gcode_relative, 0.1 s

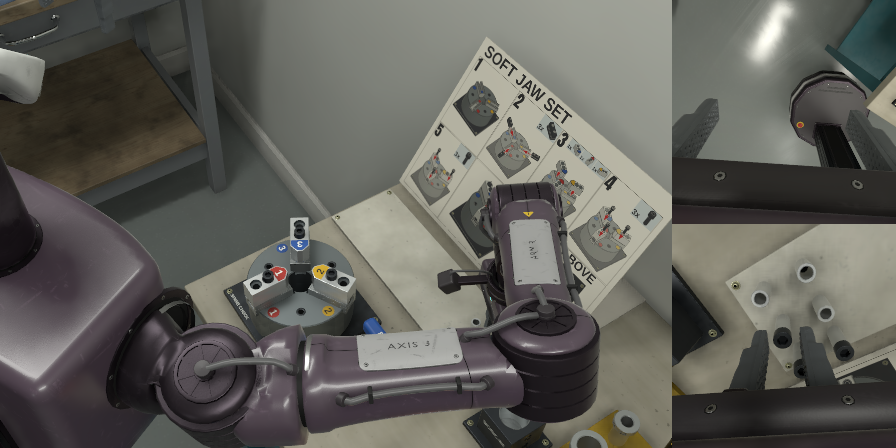R 490 -383 921, 0 0 -100, 78 63 0, 26. L 495 345 1214, 0 0 -100, 0 -100 0, 110. Base. Camera -191 -500 1973, 55 31 -78, 51 -86 1

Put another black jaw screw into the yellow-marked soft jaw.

T1 G91 G1 X0.1 Y0.2 Z-0.9
